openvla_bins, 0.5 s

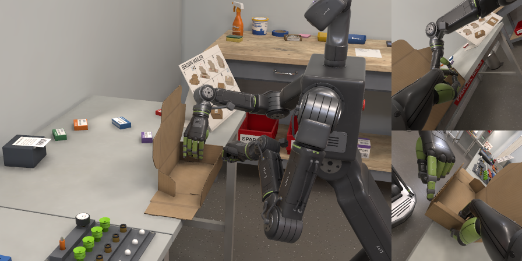R 14 90 2028, -3 93 37, -25 35 -90, 4, tips 16 31 123, 21 50 125, 5 51 124, -12 51 122, -28 90 109. L 126 121 1949, -27 72 64, 53 67 -53, 0, tips 33 -78 95, 30 -108 122, 5 -40 64, -10 -38 59, -22 -37 54. Base. Camera 1704, 1 -93 -36

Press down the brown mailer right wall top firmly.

128 128 128 128 128 128 0 128 128 128 128 128 128 128 128 128 128 128 128 128 128 128 121 127 129 128 128 128 0 128 128 128 127 127 127 128 128 128 128 128 128 128 128 128 128 128 128
